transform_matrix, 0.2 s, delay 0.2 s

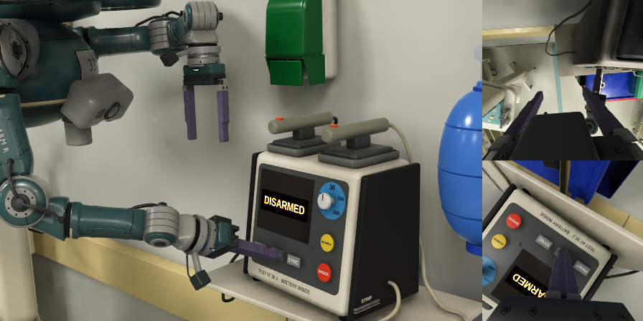R 461 -112 1168, 81 42 -41, -58 65 -49, 0. L 349 18 1375, 0 -6 -100, 73 -69 4, 80. Camera 424 -1229 1585, -1 98 -21, 100 0 -4
right matrix: -0.062 -0.584 0.809 0.461 -0.638 0.646 0.418 -0.112 -0.767 -0.491 -0.413 1.168; gripper: 0.000
left matrix: 0.688 0.725 0.001 0.349 0.724 -0.687 -0.059 0.018 -0.042 0.041 -0.998 1.375; gripper: 0.080

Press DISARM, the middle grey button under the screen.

right matrix: -0.060 -0.584 0.810 0.458 -0.637 0.647 0.419 -0.114 -0.769 -0.491 -0.410 1.169
left matrix: 0.688 0.725 0.001 0.349 0.724 -0.687 -0.058 0.019 -0.042 0.041 -0.998 1.375
